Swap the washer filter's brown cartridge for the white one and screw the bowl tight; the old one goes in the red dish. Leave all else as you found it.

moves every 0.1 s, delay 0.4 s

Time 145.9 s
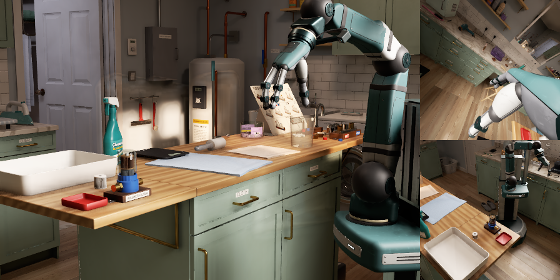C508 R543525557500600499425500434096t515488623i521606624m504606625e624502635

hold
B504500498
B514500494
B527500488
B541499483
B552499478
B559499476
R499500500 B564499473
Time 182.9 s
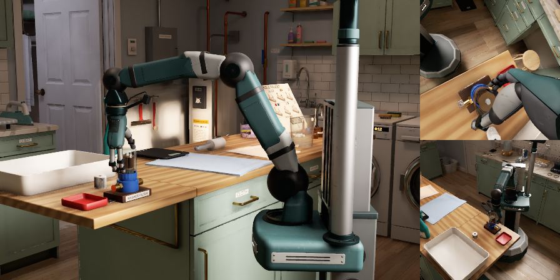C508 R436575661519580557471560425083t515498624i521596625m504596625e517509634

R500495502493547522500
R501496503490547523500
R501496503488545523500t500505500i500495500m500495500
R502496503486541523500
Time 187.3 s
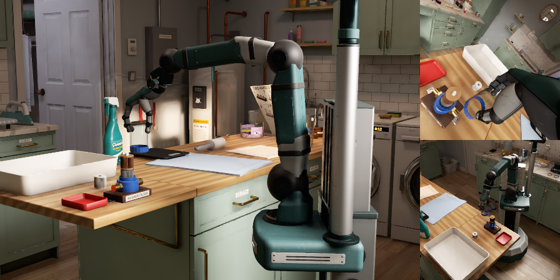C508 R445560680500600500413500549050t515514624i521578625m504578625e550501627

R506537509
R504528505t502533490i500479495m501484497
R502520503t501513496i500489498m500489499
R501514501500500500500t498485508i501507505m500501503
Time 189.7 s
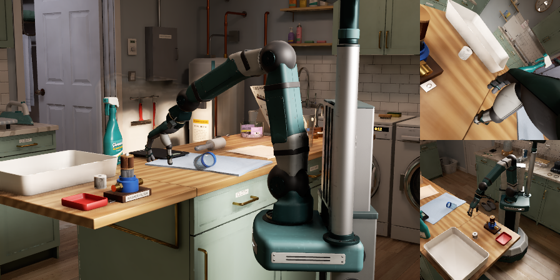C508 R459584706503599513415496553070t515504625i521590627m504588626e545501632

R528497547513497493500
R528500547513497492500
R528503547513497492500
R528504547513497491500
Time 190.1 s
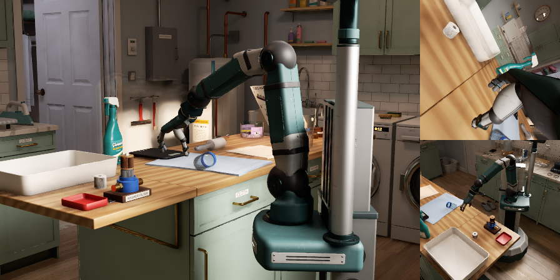C508 R470580724509595531413493548079t515500625i522594626m504593625e546501633

R527505544512497491500
R524505541511497491500
R519504532509497493500
R514503522507498495500
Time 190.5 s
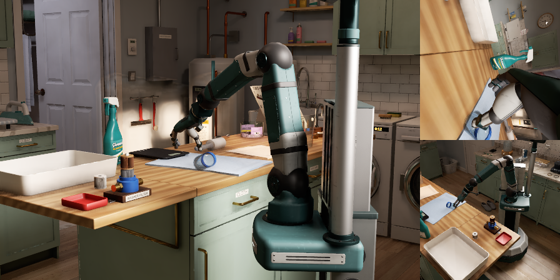C508 R481580744517586548410494543079t516500625i522594626m504593625e544502639

R509501512504499497500
R504500505
hold
hold
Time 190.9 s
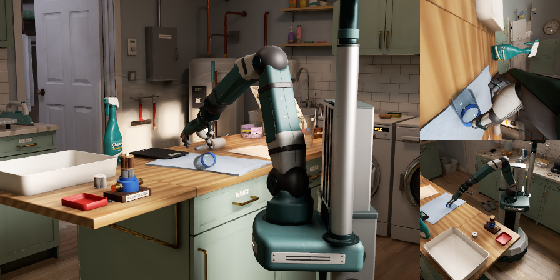C508 R490581759524577560408499539079t516500625i522594626m504593625e542504647

R502506498499501501500i500499500m500499500
R502512497498501501500t500502500
R502518497498501501500t500508501i499495501m500497500
R501522497t500502500i499499500m500499500
R501524498t500508500i499494500m500496500
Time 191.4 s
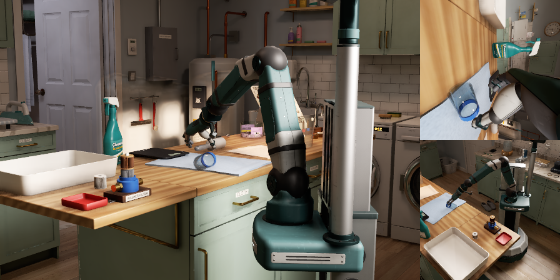C508 R492581761525575562407500538079t516500625i522594626m504593625e542505648

R500522499t500499500i500501500m500499500
R500519500t500511500i500493500m500494500
R500515500t499501499i501498499
R500509500t499500499i500499499m500495500
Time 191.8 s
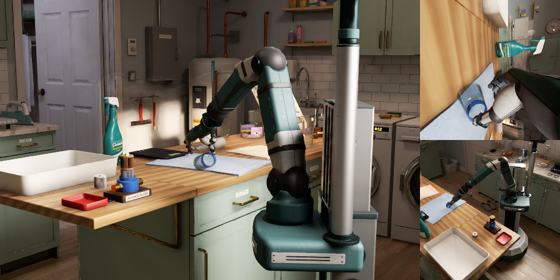C508 R492588760526576559408500540072t516504625i521591626m504591625e541505650

Rt500500499i500497500m500495500
Rt500503500i500495500m500495500
Rm500495500
Rt500505500i500496500m500495500
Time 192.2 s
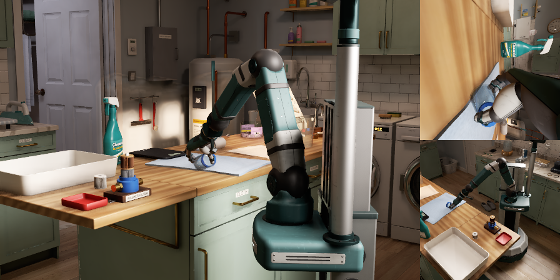C508 R492596760525576560408500540061t516511625i521586626m504587625e540506653

Rt500499500i500495500m500499500
Rt500499500i500495500
Rt500508499m500497499
Rt501523497i500489499m500492499
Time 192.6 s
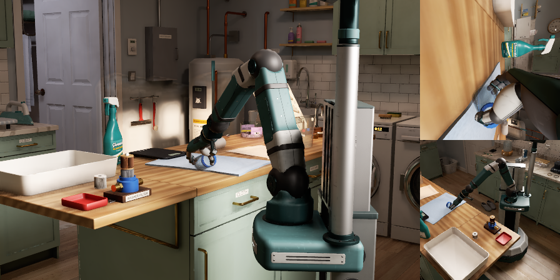C508 R492597760525576560408500539056t515511624i521582625m504581625e539507653

Rt502535492i499482496m500489497
R501494500t503535492i499479496m500488497
R500485500t503535491i499477495m500486497
R498475497497502502500
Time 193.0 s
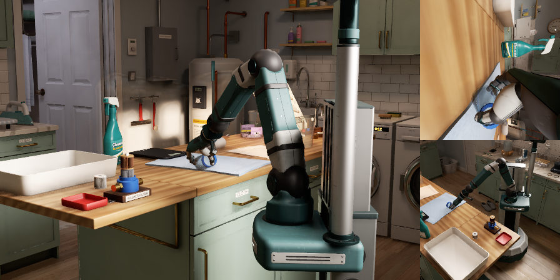C508 R492597760525576560408500539054t515510624i521579625m504580625e539507653

R495469492493504504500
R490467485487508508500t502535491
R485469478481513511500
R482475473478517513500
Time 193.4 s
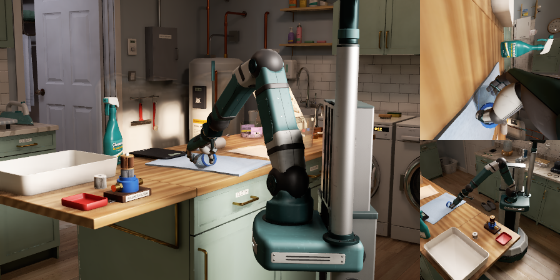C508 R493594760526576560408500539050t516514624i521579625m504579625e540506652

R480481469478520515500
R479488466479522516500
R479494465481524517500
R479499464484524518500
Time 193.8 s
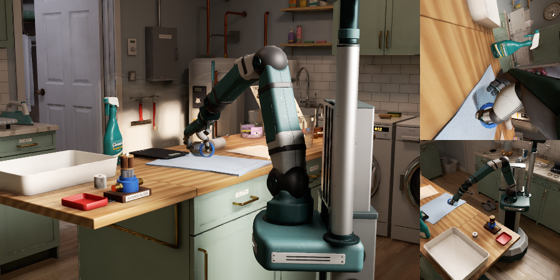C508 R489582753523588543413498550050t516514624i521579625m504579625e542504646

R479500463486524519500
R479499462488524521500
R479500461489523522500
R480501460490522524500
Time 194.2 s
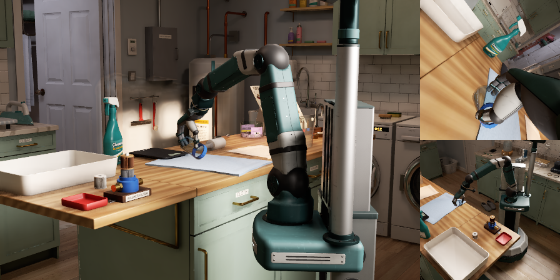C508 R480577739509599510433499575050t516514624i521579625m504579625e543503642

R481501460491520527500
R482502461493518530500
R483503462495515532500
R485509467495511530500
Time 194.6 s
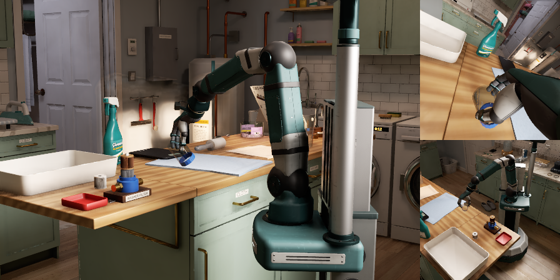C508 R470577723479598494463498593050t516514624i521579625m504579625e547501634

R488517473495508525500t501535491
R492521483497504516500
R496521492499501507500
R499514498
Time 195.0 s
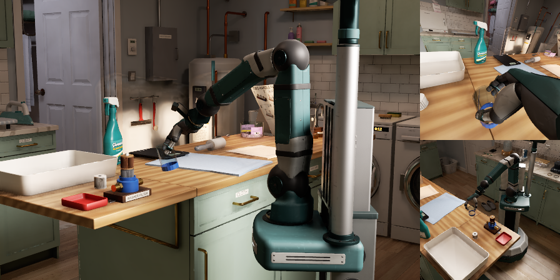C508 R461577707440580496489497599050t516514624i521579625m504579625e554501624

hold
R500500500499500500500
hold
R500500500
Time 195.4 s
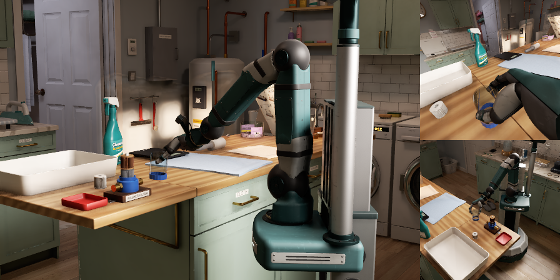C508 R458584700422562498497500600050t515514624i521579625m504579625e553501625

hold
R500503500500499498500
R499506500501497494500
R499508500501497494500
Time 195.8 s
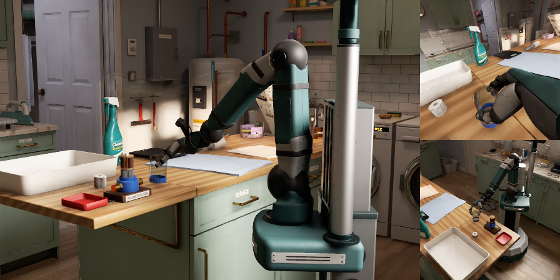C508 R457586700422562498497500600050t515514624i521579625m504579625e552501626

R499509500
R500507500
R500503500500500499500
hold
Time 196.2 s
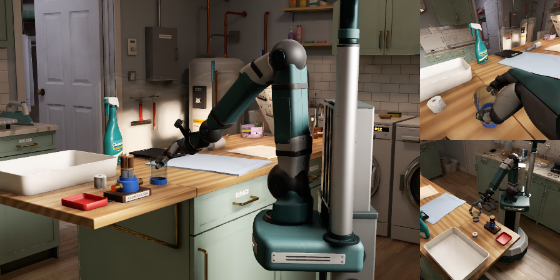C508 R457588700426567496495500600050t515514624i521579625m504579625e551501627

hold
Rt501523496i500485498m501491498
Rt500506500i500496500m500498500
Rt500498500i500502500m500501500
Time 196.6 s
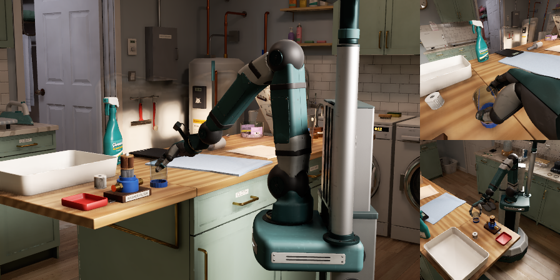C508 R457590700426567496494500600051t515513624i522579625m504580625e550501628

Rt500497500i499504500m500504500
Rt500493500i500507500m500507500
Rt500486499i500515499m500515499
Rt500489500i500510500m500510500
Rt500495500i500505500m500505500
hold
Rt500502500
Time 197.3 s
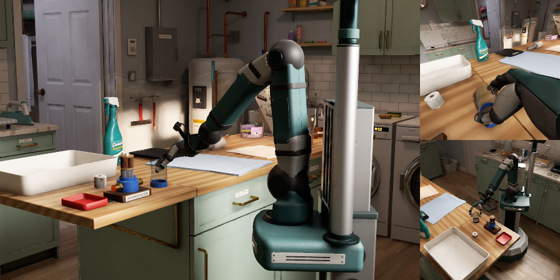C508 R457590700426568496494500600062t515508625i521585626m504585626e550501628

R500497500
R500489500
R500480500
R500473500
R499468499501499499500t500508500i500492500m500492500
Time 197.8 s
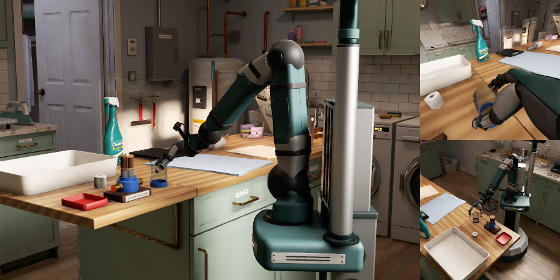C508 R457590700426568496494500600077t515500624i521593625m504593625e550501628

R495465493502495495500t500505501i500497501m500498500
R490466484505489490500t500501500i500499500m500499500
R482473471510479482500t500504500i500497500m500495500
R475480461514470477500t500502500i500495500m500495500
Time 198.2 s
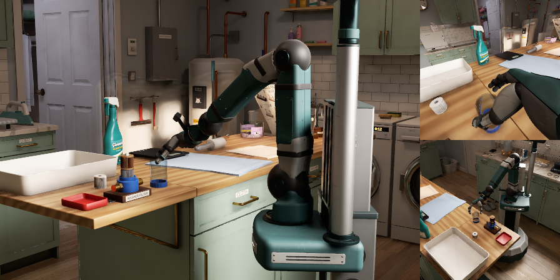C508 R457581700426568496494500600076t515501624i521592625m504592625e554501624

R471484456516465475500t500503500i500497500m500495500
R470486454516463476500t500503500i500497500m500497500
R470487452516461477500
R472490452516461479500t500500499i500501500m500499500
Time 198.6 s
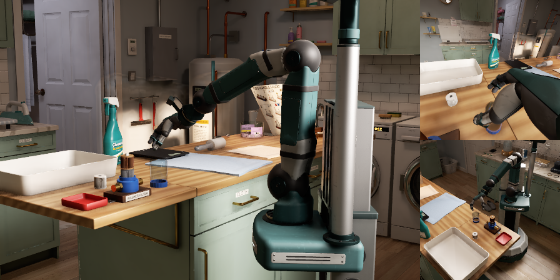C508 R452568689447584488466492594063t515507625i521586626m504585626e560501620

R474496454515463482500t500512499i500493499m500495499
R478507461512469486500t500501500i500500499m500499500
R486521475507481492500i500499500
R493529488502492497500t500503500i500495500m500495500
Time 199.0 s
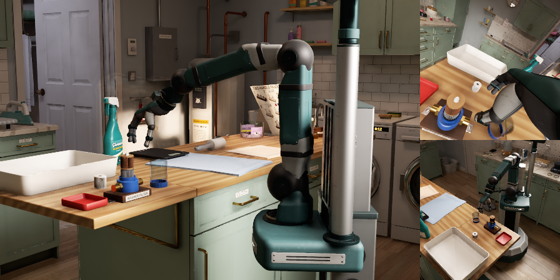C508 R443564674480597489425492565058t515510625i521583626m504583626e556501624

R498528495t500504500i500495500m500495500
R499521497i500495500m500495500
R500511499t500504500i500495500m500495500
R500504500500500500500t500504500m500495500
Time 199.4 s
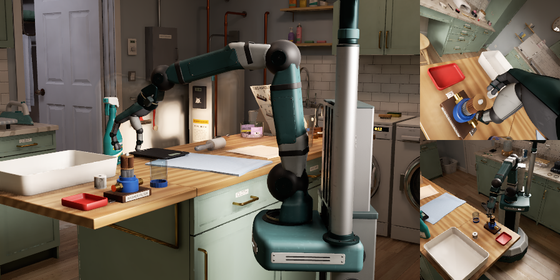C508 R437568662500600500406500533054t515512625i521582625m504581625e548501627

R500501500t500504500i500495500m500495500
Rt500504500i500495500m500495500
Rt500504500i500495500m500495500
Rt500502500i500499500m500499500
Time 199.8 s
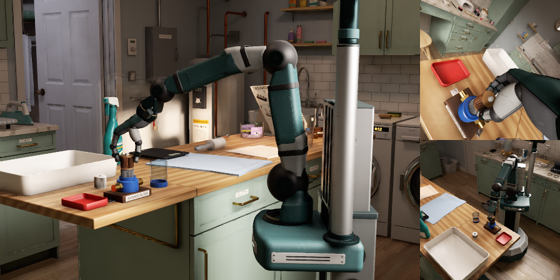C508 R436575662500600500405500533041t515518624i521575625m504574625e546501628

Rt501515497i500492498m500496498
R500493500t502527492i499484495m500492496
R500484500t503534488i499479493m500489496
R500474500t503532489
R500467500t502525493i500483495m501490497
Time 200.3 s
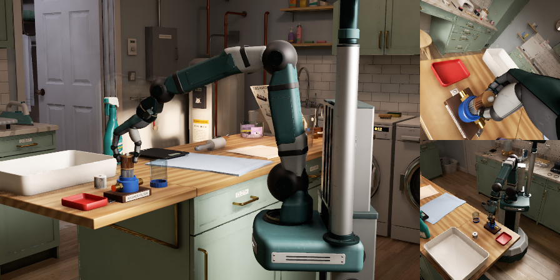C508 R436576662500600500405500532035t516520625i521571626m504570626e546501628

R497463497500499500500t501523494i500484496
R492463492500498500500
R482483483500495500500
R473510475500493500500
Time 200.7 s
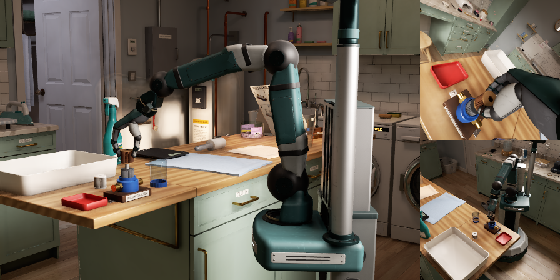C508 R436570662500600500405500532031t516523624i521570625m504570625e547501627

R469530470500492500500t503525493
R469536469500492500500t503527491i498484495
R470538468500493500500t504530490i498482495m500489497
R469539468499493500500t504533488i499480493m500488496
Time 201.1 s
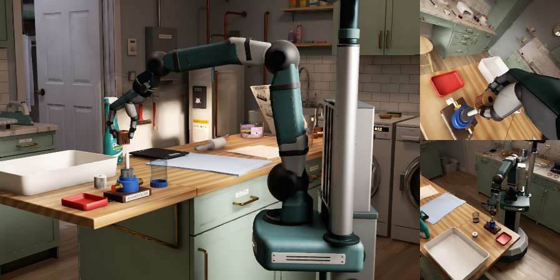C508 R433557658500600500404500529032t515522624i522569625m504569625e546501627

R472540471500494500500t504533488i499479493
R476540475500495501500
R484534482500496501500
R492526490
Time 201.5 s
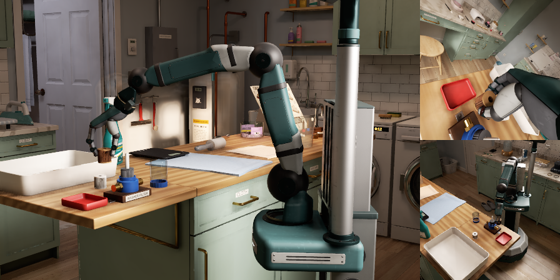C508 R420570647500600500402500518032t515523624i521569625m504569625e534503629

R498515496t503532489
R500507498t502525493i500484495m500490497
R500501499t502523493i500485496
Rm501491497
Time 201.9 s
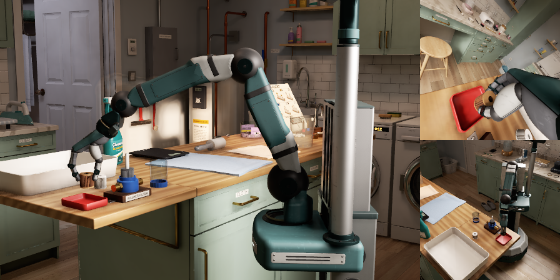C508 R410586637501600500401501511031t515523624i521569625m504569625e522506629

hold
R500505500
R500513500
R500517500
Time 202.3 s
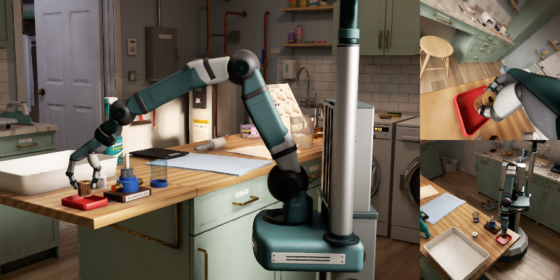C508 R409590636500600500401500510031t515523624i521569625m504569625e521507628

R500516500t502521494i499486496
R500511500t501510498i499494499m500496499
Rt500499500i500501500m500501500
Rt500498500i500503500m500503500
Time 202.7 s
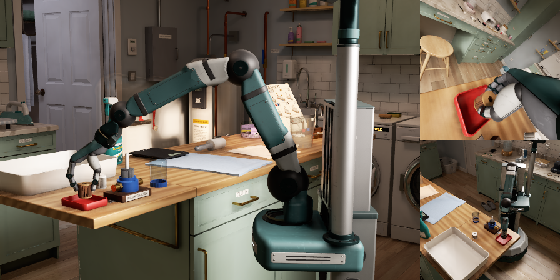C508 R409592636500600500401500510032t515523624i522569625m504570625e520507629

Rt500496500i500505500m500505500
Rt500491500i500510500m500511500
Rm500509500
Rt500495500m500505500
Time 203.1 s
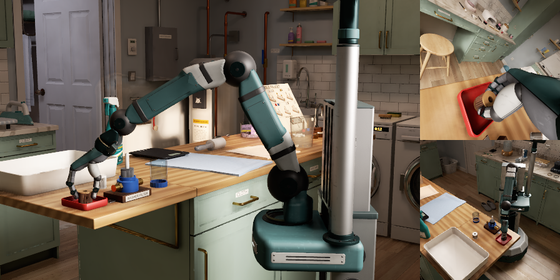C508 R409597636500600500401500510034t515521624i522570625m504570625e518508629

Rt500499500
Ri499500500
Rt500501500
hold
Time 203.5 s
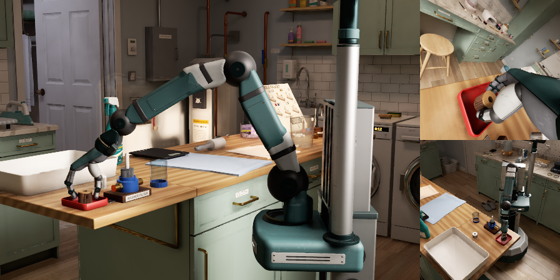C508 R409597636500600500401500510050t515514624i522579626m504580626e518508629

hold
R500492500t500496500i500504500m500504500
R500482501
R500472504500501500500
R500468510500502500500
R500474526500505500500
R500484543500508500500
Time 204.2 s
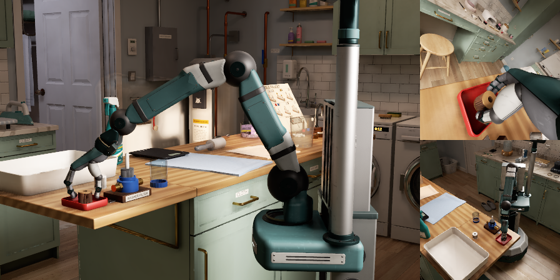C508 R409596636500600500401500510053t515513624i521581626m504581626e519508629

R499493552500510500500
R500498555500511500500
R500500557500510500500
R500500558500510500500
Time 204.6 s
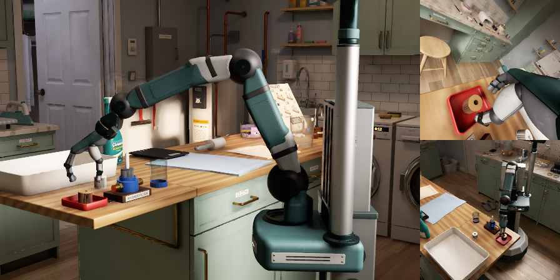C508 R410585641500600500401500514060t515509624i521584625m504584626e522507629

R500500558500510500500
R501500557501510500500
R501505553501508500500
R501510545501507500500
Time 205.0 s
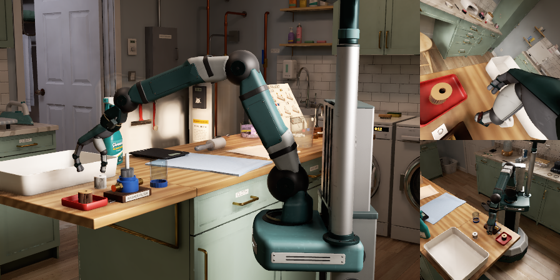C508 R409583663500600500404500528060t515509624i521584625m504584626e520508635

R501514530500505501500
R501515515
R501511505
hold
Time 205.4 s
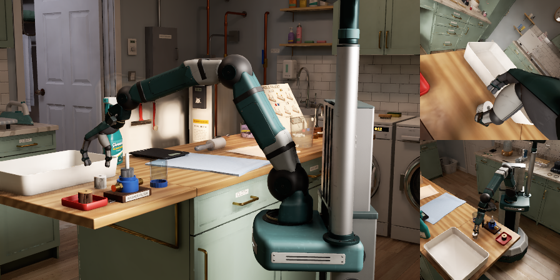C508 R409584687500600500409501542060t515509624i521584625m504584626e515512643

R501500501500500500500
hold
R500501500t500502500
R500509500t500507500i500496500m500498500
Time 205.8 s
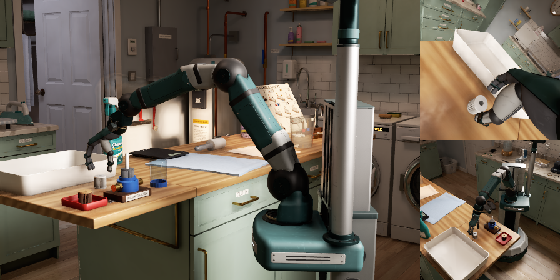C508 R410589693500600500411500545060t515509624i521584625m504584626e513513645

R500517499t500503500i500497500m500497500
R500522499t500508500i500495500
R500520499t500499500i500499500
R500513500
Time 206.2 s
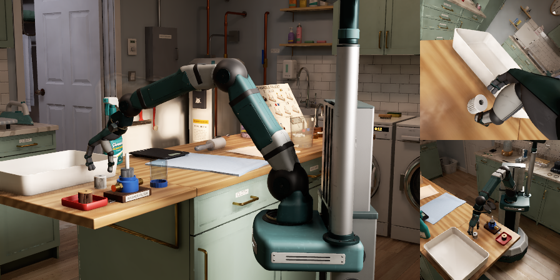C508 R410589693500600500411500545060t515510624i521584625m504584626e513513645

R500504500
hold
hold
Rt500505500i500495500m500495500
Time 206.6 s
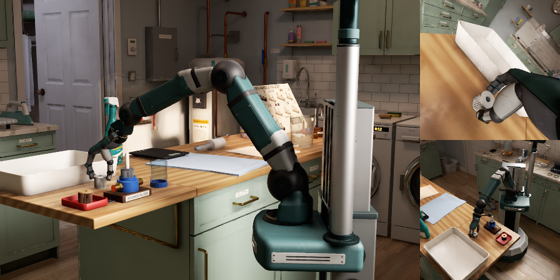C508 R410597693500600500411500545050t515516624i521580626m504582626e512515646

hold
Ri500495500m500495500
Rt500504500i500495500m500494500
Rt500504500i500495500m500494500
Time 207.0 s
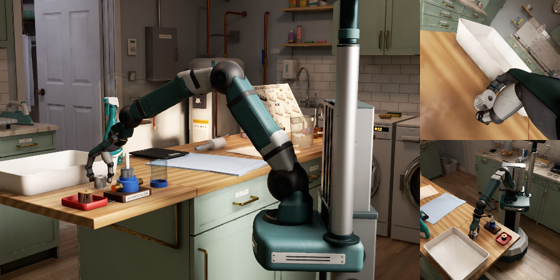C508 R410598693500600500411500545052t515514624i521580626m504581626e511515646

Ri500494500m500494500
Rt500504500i500494500m500494500
Rt500499500i500499500m500494500
Rt500505499i500496499m500498499
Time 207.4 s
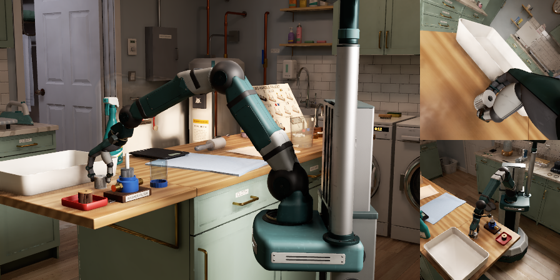C508 R410598693500600500411500545040t515519624i521574626m504574626e511515646

Rt501519496i500488497m500495498
Rt502527493i500484495m500494497
Rt502525494
R500499500t502525493i499483495m500491497
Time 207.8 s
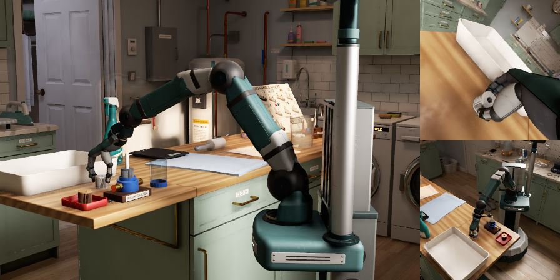C508 R410598693500600500411500545035t515519625i521570626m504569626e511515646

R500492500t503525493
R501482499t503526492
R503471496500499500500t503527492i499483495m501491497
R506463492i499482495
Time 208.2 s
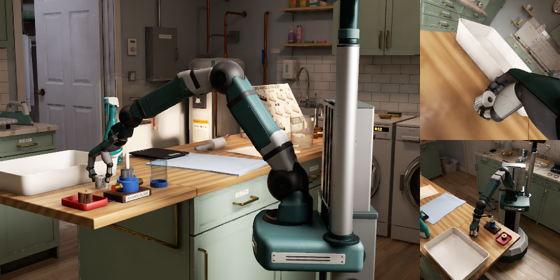C508 R410598693500600500411500545032t515522624i522568625m504569625e511515646

R513460486500498500500t503527492i499481494m501490497
R519461479500498500500t503528491
R524463473500497500500t503530490i498480493m500489496
R525464470500497499500t504533488i498478492m500488495
